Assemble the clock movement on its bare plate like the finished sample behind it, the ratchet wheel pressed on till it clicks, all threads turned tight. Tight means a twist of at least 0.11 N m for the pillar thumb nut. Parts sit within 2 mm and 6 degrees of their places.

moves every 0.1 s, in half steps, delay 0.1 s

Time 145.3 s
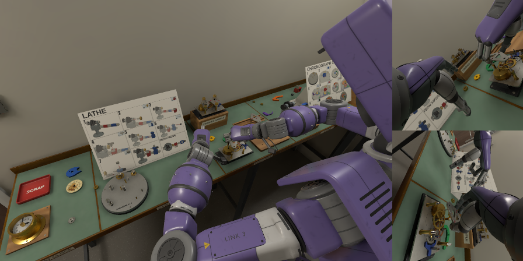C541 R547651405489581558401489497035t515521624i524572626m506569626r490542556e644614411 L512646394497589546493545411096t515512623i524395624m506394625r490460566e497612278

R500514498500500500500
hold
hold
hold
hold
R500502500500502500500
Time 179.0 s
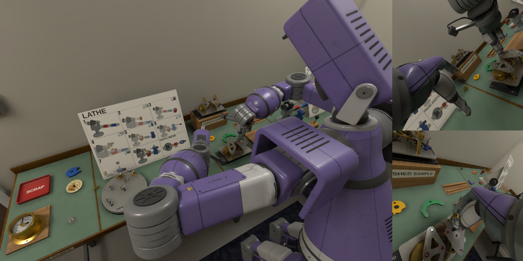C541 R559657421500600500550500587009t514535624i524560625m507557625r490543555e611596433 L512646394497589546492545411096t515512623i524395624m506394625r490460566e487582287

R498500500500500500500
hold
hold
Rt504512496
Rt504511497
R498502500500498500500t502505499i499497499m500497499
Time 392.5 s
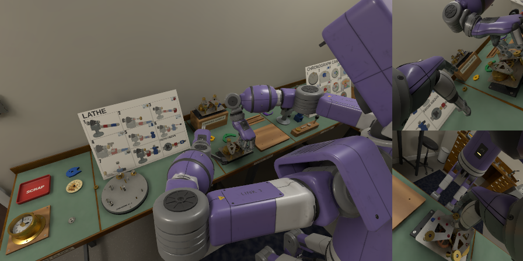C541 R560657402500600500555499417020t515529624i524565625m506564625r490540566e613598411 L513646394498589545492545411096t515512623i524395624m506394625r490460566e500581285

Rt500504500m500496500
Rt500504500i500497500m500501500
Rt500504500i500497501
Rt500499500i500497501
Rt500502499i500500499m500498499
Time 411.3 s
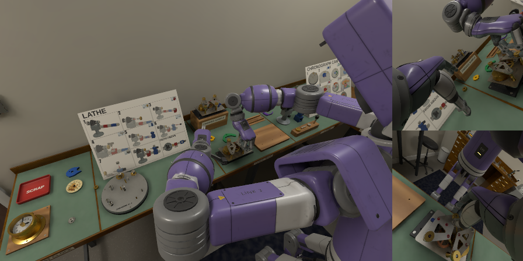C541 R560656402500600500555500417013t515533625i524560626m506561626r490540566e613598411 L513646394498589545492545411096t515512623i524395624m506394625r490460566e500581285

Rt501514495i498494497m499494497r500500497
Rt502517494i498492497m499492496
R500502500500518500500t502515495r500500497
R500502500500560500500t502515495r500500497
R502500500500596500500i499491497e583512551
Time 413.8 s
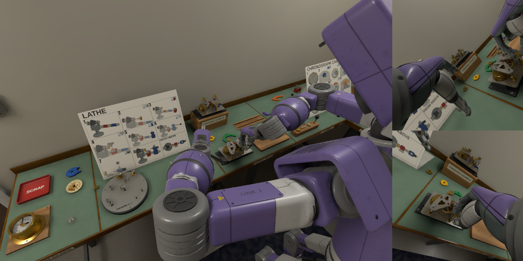C541 R560657402499600500466500594009t514535624i524557625m506560625r489543556e632601421 L513646394498589545492545411096t515512623i524395624m506394625r490460566e500581285

hold
R502502500502498500500t502508498i499496499m500496499
R502502500502490502500t499500500i499500500m500499500
R502502502502458502500t500499500i500501500m500501500
R502502502502424502500t500499500i500502500m500502500e571474528
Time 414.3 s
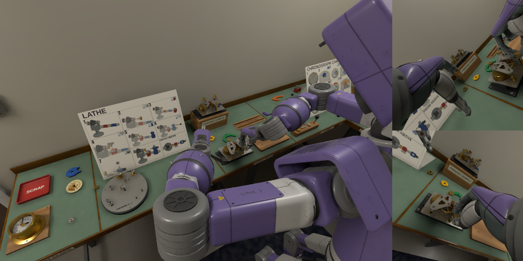C541 R560657402498600501459498591011t514534624i524558625m506560626r489543556e632601421 L513646394498589545492545411096t515512623i524395624m506394625r490460566e500581284

R504502502500410504500t500499500i500502500m500503500
R504502502501404506500t500498500i500503500m500503500e588470522
R502502502499404506500t500497500i500503500m500503500
R502502500498406504500i500502499m500504500
R500502502498422502500t500499500m500504501e527450506
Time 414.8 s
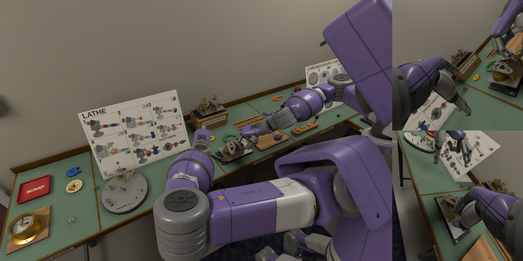C541 R561657402495600499405495531017t514530624i524562625m505562625r489543556e652594427 L513646394498589545492545411096t515512623i524395624m506394625r490460566e500581285

R500502502498438502500m500504501e496434500
R498500500498444500500
R498500502498458500500i500499501m500504502
hold
Ri500499500
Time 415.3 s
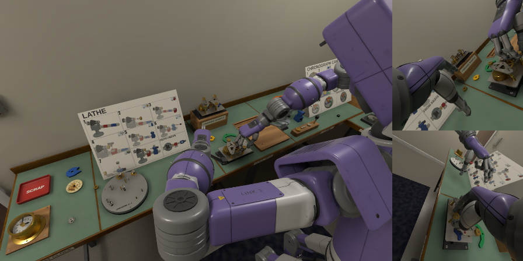C541 R561657402495600496402494481019t514530624i524563625m505565625r489543556e652579427 L513646394498589545492545411096t515512623i524395624m506394625r490460566e500581285

R500500500i500501500m501500500r500499502
Ri500502500m501498499r500499505
Rt501505500i499496500m501494499r501498510
hold
Rm500498500
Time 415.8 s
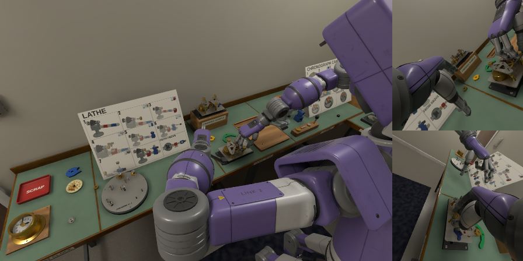C541 R561657402495600496402494481016t515532624i524561625m507564626r490541563e652578427 L513646394498589545492545411096t515512623i524395624m506394625r490460566e500581285

R500500500500498500500t500499500i500499500
Rt501508498i499497499m499495498r500500499
Rt502517494i499492497m499491496r500500497
Rt503524491i498489496m499488495
Rm499487494r500500497
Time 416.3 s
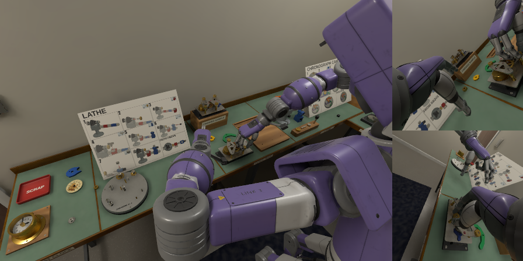C541 R561657402495600496402494480012t515534624i523559625m506564626r490541564e651578427 L513646394498589545492545411096t515512623i524395624m506394625r490460566e500581285

R502500500500510500500r500500497
R504502500500530500500m500486494e518530504
R504502500500544500500r500500497
R506500501500552500500r500500497
R504500502500552500500m498483492
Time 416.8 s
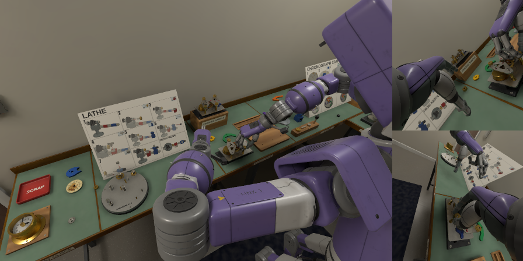C541 R561657401493600497400493502011t513536623i523558625m508566627r490541560e654584427 L513646394498589545492545411096t515512623i524395624m506394625r490460566e500581284

R504500502502552498500t504519493m497481491r500501498
R504500504502544498500
Rt503518492m497482492r500501498
hold
R507500513502504498500t499512494r500501499
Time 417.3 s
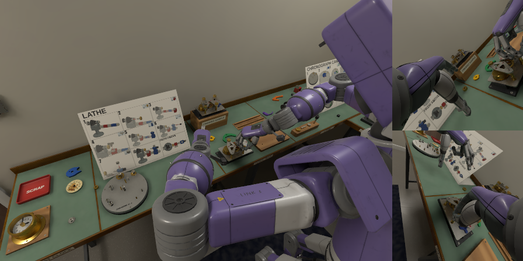C541 R561657400492600498406493533001t519545621i522553623m508569628r490542556e653593427 L513646393498589545492545411096t515512623i524395624m506394625r490460566e500581284

hold
Rr499501500
R502500502500500500500
hold
hold
Rt500512495i499493498m499486495
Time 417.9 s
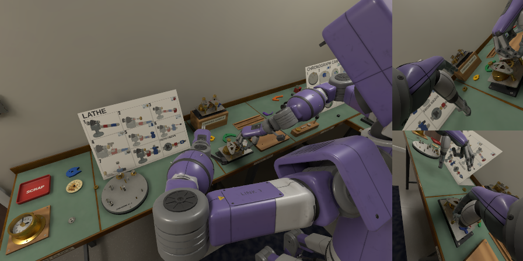C541 R560657400491600498406493533000t518545621i523554624m507564626r489543556e653593427 L513646394498589545492545411096t515512623i524395624m506394625r490460566e500581285

hold
R502500500500500500500
Ri499492497m499485494
Rt500513495
Rt500512494
Rt500510495i499494498m499487495
Rt500503497i500498499m499495498
Rt499498500i500502501m500501500
Rt499497500i500503501
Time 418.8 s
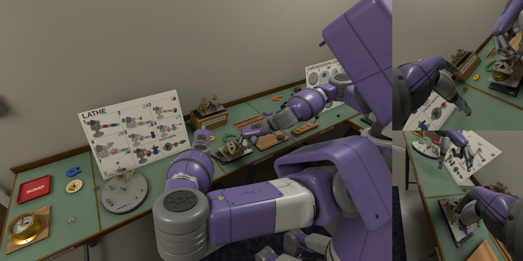C541 R560656399491600498406492534000t518545621i524554624m507563626r489543556e653593427 L513646394498589545492545411096t515512623i524395624m506394625r490460566e500581285

Rt499497500i500503500m500502499
Rt500497500i500503499m500501499
Rt500494501i500505500m500503499
Rt499489503i500506501r500498504
Rt498488503i500505501m499501499r500499505
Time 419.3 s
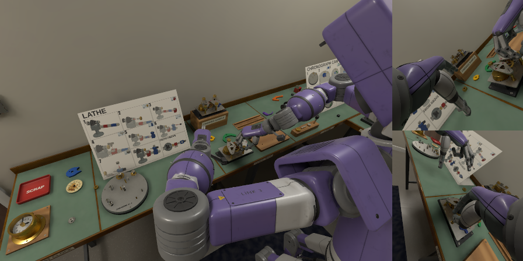C541 R561657399492600498406493534007t518541621i524559624m507567626r489543556e653593427 L513646394498589545492545411096t515512623i524395624m506394625r490460566e500581285

Rt498492503m499499500r501499505
Ri500502500m499497500r501499506
Rt499498501
Rr500499504
hold
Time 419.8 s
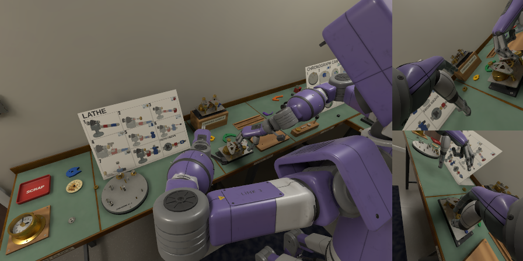C541 R561657399492600498406493534021t515530624i524564625m506566626r490540564e653593427 L513646394498589545492545411096t515512623i524395624m506394625r490460566e500581285

R500500500m500498499
hold
R500500500502504498500
Rm500498499
R502500500502502498500
hold
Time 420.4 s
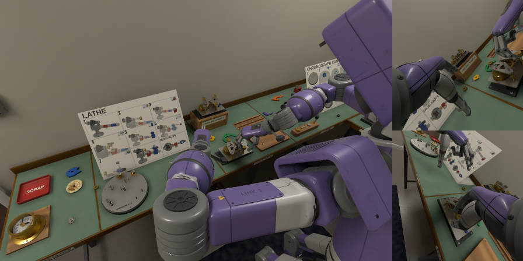C541 R561657400493600499407493535021t515529625i524565625m506566625r490540566e652593427 L513646394498589545492545411096t515512623i524395624m506394625r490460566e500581285

Rm500497499
R500498502500498500500
R503494510500496500500
R505492516500484500500m500496499
R503496512500460500500
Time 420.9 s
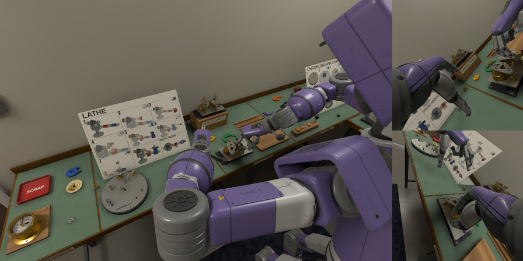C541 R561656401493600499406494532021t515529625i524565625m506565625r490540566e653593427 L513646394498589545492545411096t515512623i524395624m506394625r490460566e500581285

R499500506500452500500m500499500
R496504502500470500500m500501501e498476500
R498508500m500502501
hold
hold
